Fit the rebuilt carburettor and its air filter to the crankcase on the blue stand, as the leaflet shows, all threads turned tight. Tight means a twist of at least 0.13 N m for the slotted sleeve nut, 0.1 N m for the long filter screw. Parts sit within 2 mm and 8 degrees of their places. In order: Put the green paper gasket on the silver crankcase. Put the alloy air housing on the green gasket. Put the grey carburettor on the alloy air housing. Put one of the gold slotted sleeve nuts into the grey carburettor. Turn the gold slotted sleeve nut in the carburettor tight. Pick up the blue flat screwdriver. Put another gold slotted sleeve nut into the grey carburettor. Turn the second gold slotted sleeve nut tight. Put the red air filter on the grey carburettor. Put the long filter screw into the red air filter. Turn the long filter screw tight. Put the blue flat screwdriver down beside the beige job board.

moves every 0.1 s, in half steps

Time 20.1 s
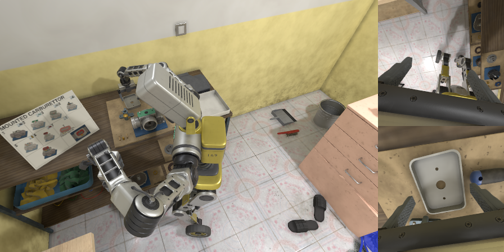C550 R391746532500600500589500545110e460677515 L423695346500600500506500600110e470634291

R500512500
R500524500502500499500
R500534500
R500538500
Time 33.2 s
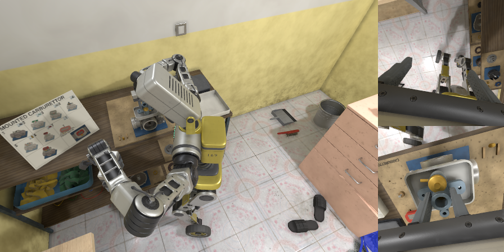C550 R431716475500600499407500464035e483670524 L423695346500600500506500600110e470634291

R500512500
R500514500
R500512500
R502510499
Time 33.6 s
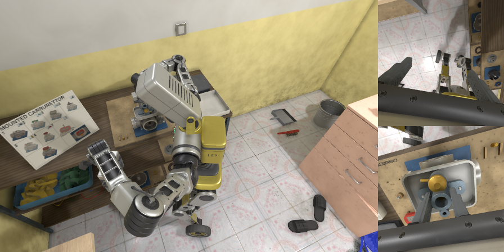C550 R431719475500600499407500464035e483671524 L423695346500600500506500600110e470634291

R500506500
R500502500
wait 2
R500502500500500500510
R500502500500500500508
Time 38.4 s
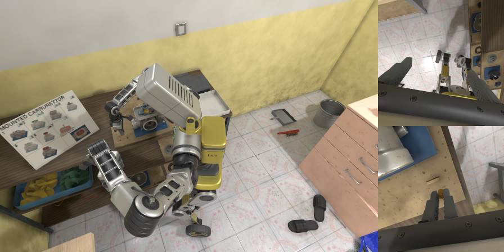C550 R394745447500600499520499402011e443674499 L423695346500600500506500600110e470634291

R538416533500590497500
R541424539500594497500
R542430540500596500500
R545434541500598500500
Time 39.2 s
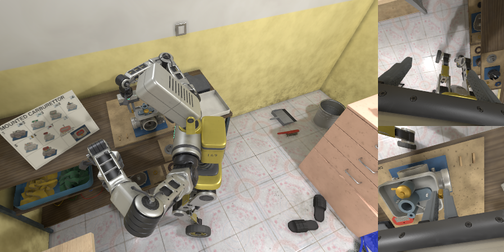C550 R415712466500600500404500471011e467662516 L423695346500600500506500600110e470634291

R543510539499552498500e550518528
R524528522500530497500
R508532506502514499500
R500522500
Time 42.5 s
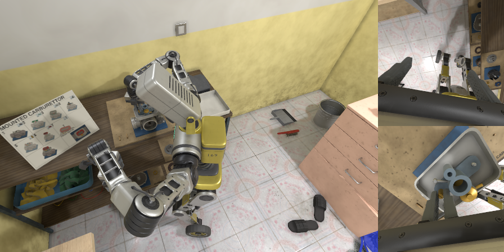C550 R421720472499600500597500476011e475661520 L423695346500600500506500600110e470634291

R498500501500564500500
hold
R498500501500504500500
hold
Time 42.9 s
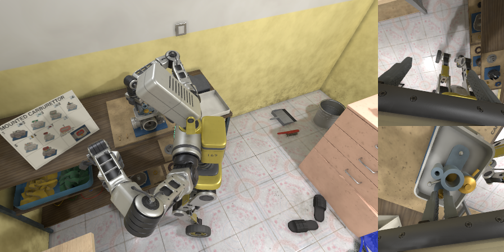C550 R421720472500600500586500449011e475661520 L423695346500600500506500600110e470634291

hold
R500500500500450500510
R500502500500400500505e500502500
R500502500500382500500
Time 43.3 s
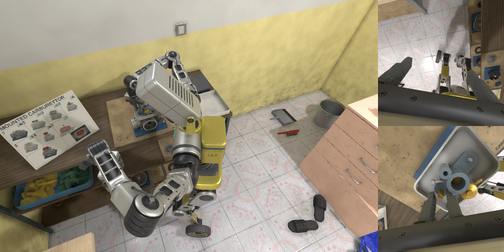C550 R421720472500600500599500483016e475662520 L423695346500600500506500600110e470634291

R499502498500382500500
R500504500500382500500
R500502500500380500500e498506501
R500500500500380500500
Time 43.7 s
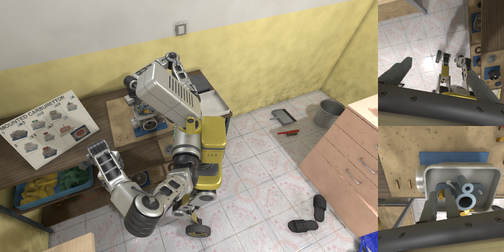C550 R421721472500600500582500557016e475664520 L423695346500600500506500600110e470634291

R500500500500382500500
R500502500500382500500e501502502
R500500500501380502500
R500498500501380502500
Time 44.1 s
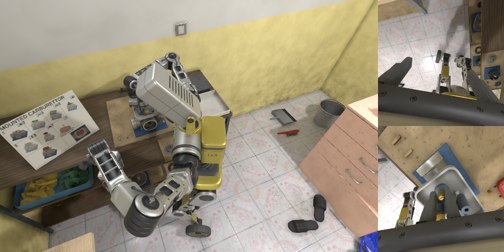C550 R421721472500600500495500600016e474664520 L423695346500600500506500600110e470634291

R500500500500382500500
R500502500499382498500e501502502
R500500500500382500500
R500500500500382500500
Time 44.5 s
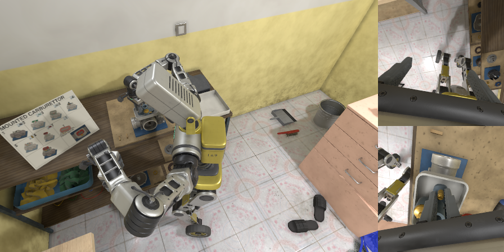C550 R421721472500600500419500559016e474666520 L423695346500600500506500600110e470634291

R500500500500382500500
R498500501500380500500e501500502
R500500500500380500500
R500500500500382500500
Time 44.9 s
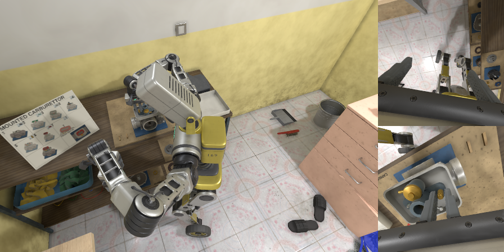C550 R421721472500600500401500485016e474667521 L423695346500600500506500600110e470634291

R501502502500382500500
R500500500500382500500e500500500
R500500500500380500500
R499498498500380500500
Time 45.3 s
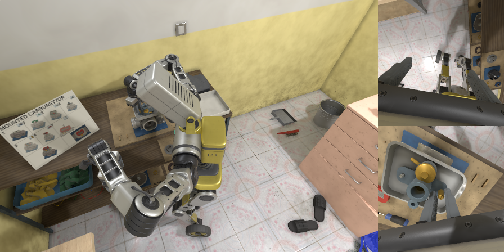C550 R421721472500600500460500408016e474668521 L423695346500600500506500600110e470634291

R500500500500382500500
R500500500500382500500e500500500
R500500500500390500500
R500500500500430500500
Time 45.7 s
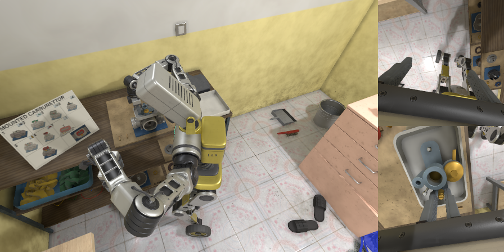C550 R421721472500600500535500406016e474669521 L423695346500600500506500600110e470634291

hold
R500500500500496500500
hold
hold
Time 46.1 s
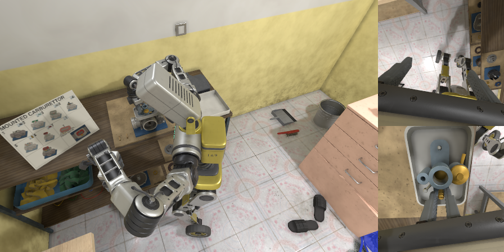C550 R421721472500600500554500416016e474669521 L423695346500600500506500600110e470634291

R500500500500550500484
R500500500500600500500
R501500502500618500500e503494500
R501500502500618500500
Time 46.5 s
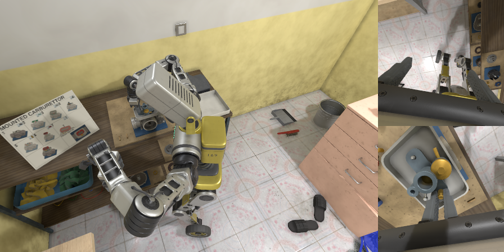C550 R421721472500600500498500400011e474669521 L423695346500600500506500600110e470634291

R501500502500618500500
R501500502500620500500e502494499
R501500502500620500500
R500500500500618500500
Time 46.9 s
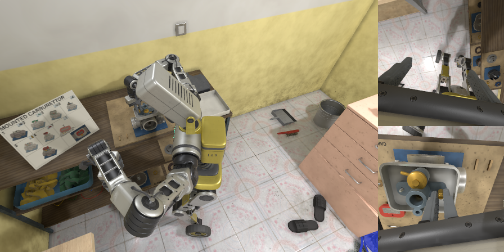C550 R421721472500600500414500448011e474668521 L423695346500600500506500600110e470634291

R502500499500618500500e502492499
R502500499500620500500
R502500499500620500500
R502500499500618500500
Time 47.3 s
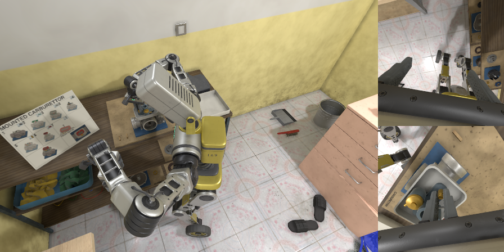C550 R421721472500600500406500534011e474667521 L423695346500600500506500600110e470634291

R502500499500618500500e502490499
R502500499500618500500
R500500497500618500500
R499500498500620500500
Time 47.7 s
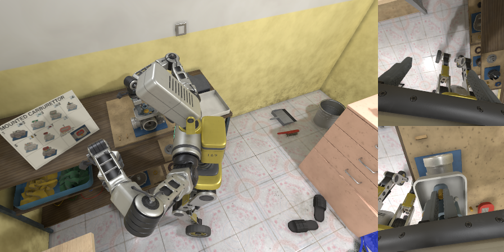C550 R421721472500600501468500595011e474665520 L423695346500600500506500600110e470634291

R499500498498620501500e500492497
R499500498500618500500
R499500498500618500500
R499498498500620500500e502492499
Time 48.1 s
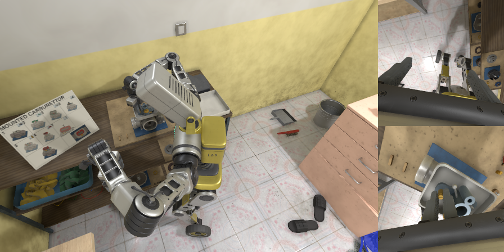C550 R421721471500600500544500590011e474664520 L423695346500600500506500600110e470634291

R497498500501620502500
R497498500501618502500
R498498501500618500500e504488499
R498498501498618501500
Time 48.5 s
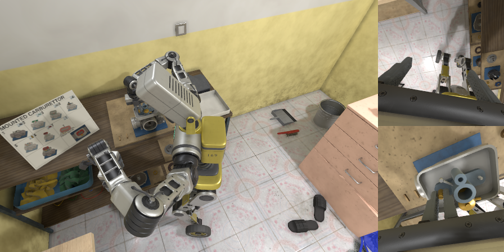C550 R421721471500600500599500511011e474662520 L423695346500600500506500600110e470634291

R498498501500620500500
R498498501500612500500
R498498501500570500500
hold
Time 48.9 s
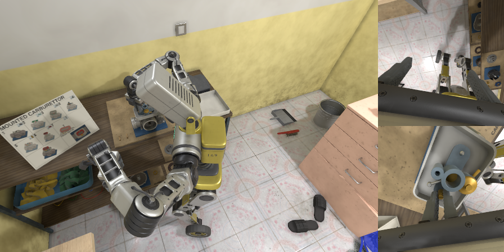C550 R421721471500600500586499449011e475662520 L423695346500600500506500600110e470634291

hold
R498498501501500502500
hold
hold
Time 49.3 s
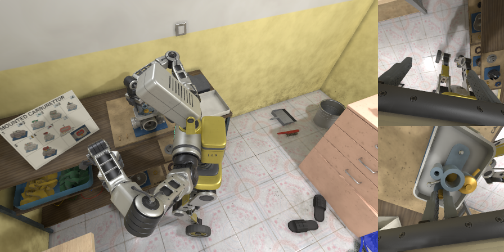C550 R421721471500600500586500449011e475662519 L423695346500600500506500600110e470634291

R500498500500450500510e500500500
R500498500500400500505
R501500502500382500500e501504502
R501502502501380502500
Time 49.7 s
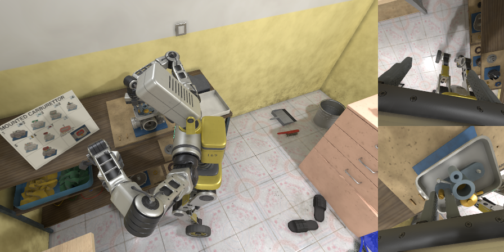C550 R421721472500600500599500516016e475662520 L423695346500600500506500600110e470634291

R500502500501380502500
R500502500500382500500
R500500500500382500500e500502500
R500500500500380500500
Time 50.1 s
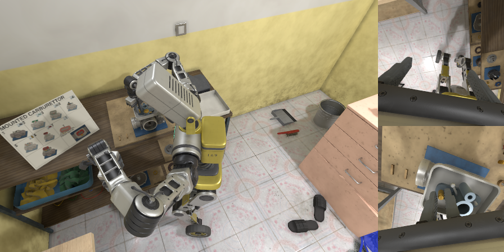C550 R421721472500600500559500581016e475664520 L423695346500600500506500600110e470634291

R500500500500380500500
R500500500500382500500
R500500500501382502500e500500500
R500500500501382502500
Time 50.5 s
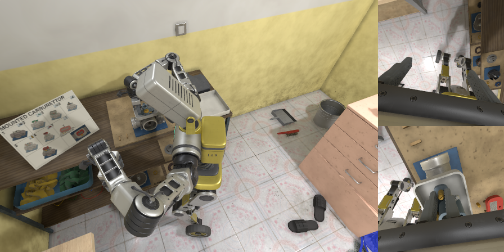C550 R421721472500600500474500596016e474665520 L423695346500600500506500600110e470634291

R500500500500380500500
R501500502502380499500
R500500500500382500500e500500500
R500500500500382500500
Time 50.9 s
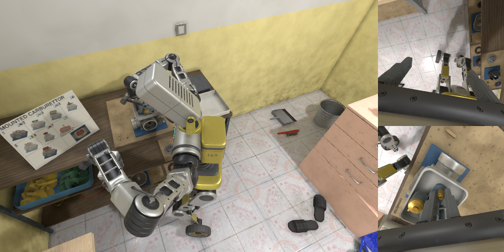C550 R421721472500600500408500540016e474666521 L423695346500600500506500600110e470634291

R500500500500382500500
R500500500500382500500
R500500500500380500500
R500500500500380500500e499500498
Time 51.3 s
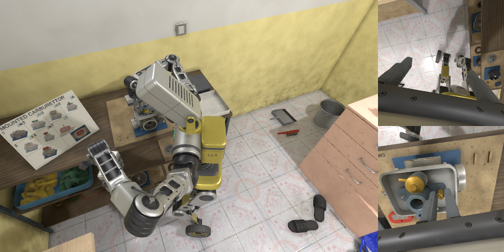C550 R421721472500600500417500444016e474668521 L423695346500600500506500600110e470634291

R500500500502382499500
R500498500500382500500
R500500500500382500500
R500500500500382500500e500498500
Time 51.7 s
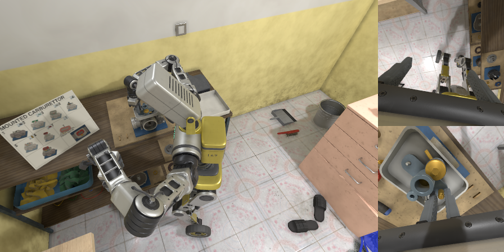C550 R421721472500600500491500400016e474669521 L423695346500600500506500600110e470634291

R500502500500380500500
R500500500500388500500
R500500500500430500500
hold
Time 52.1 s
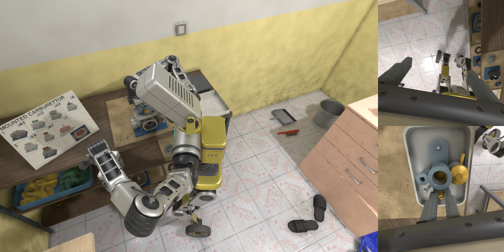C550 R421721472500600500553500415016e474669521 L423695346500600500506500600110e470634291

hold
hold
R500500500500550500484
R500500500500600500500e502492499
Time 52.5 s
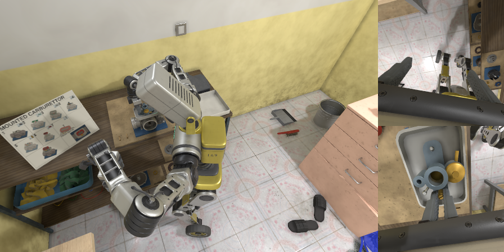C550 R421721472500600500530500405011e474669521 L423695346500600500506500600110e470634291

R500500500501616502500
R501500502500618500500
R501500502500620500500
R500500500500620500500e499494498
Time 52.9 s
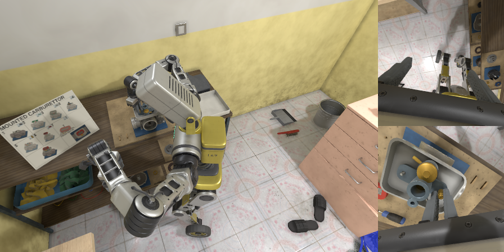C550 R421721472499600500445500416011e474669521 L423695346500600500506500600110e470634291

R500500500500618500500
R500500500500618500500e502490499
R500500500500618500500
R502500499500620500500
